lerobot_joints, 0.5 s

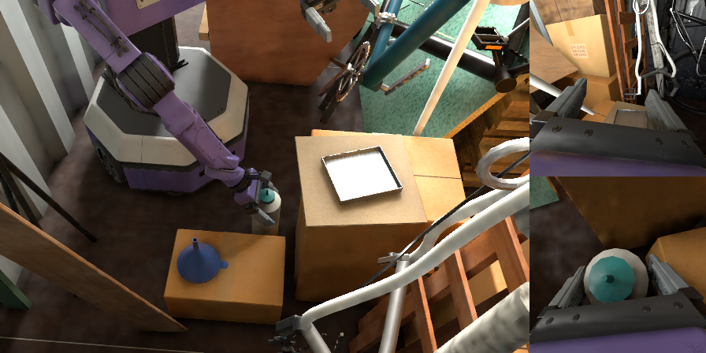R joints 73 -5 22 66 -23 26 141, 497 -1 166, 46 42 -78, 67 -74 0, 94. L joints 145 48 38 138 -12 67 85, 547 127 743, 97 -24 -7, -25 -93 -28, 94. Torso joints 331. Camera 1017 -520 1289, -43 41 -80, 66 75 3
{"right_j1.pos": 72.6, "right_j2.pos": -4.7, "right_j3.pos": 21.9, "right_j4.pos": 66.0, "right_j5.pos": -23.3, "right_j6.pos": 25.6, "right_j7.pos": 140.6, "right_grip.pos": 100, "left_j1.pos": 144.6, "left_j2.pos": 47.8, "left_j3.pos": 38.2, "left_j4.pos": 137.6, "left_j5.pos": -11.9, "left_j6.pos": 66.8, "left_j7.pos": 85.5, "left_grip.pos": 100, "t1.pos": 331.2}

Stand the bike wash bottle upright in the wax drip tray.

{"right_j1.pos": 71.8, "right_j2.pos": -4.7, "right_j3.pos": 22.2, "right_j4.pos": 64.8, "right_j5.pos": -23.6, "right_j6.pos": 25.0, "right_j7.pos": 140.7, "right_grip.pos": 57, "left_j1.pos": 144.6, "left_j2.pos": 47.8, "left_j3.pos": 38.2, "left_j4.pos": 137.6, "left_j5.pos": -12.0, "left_j6.pos": 66.9, "left_j7.pos": 85.5, "left_grip.pos": 100, "t1.pos": 331.1}
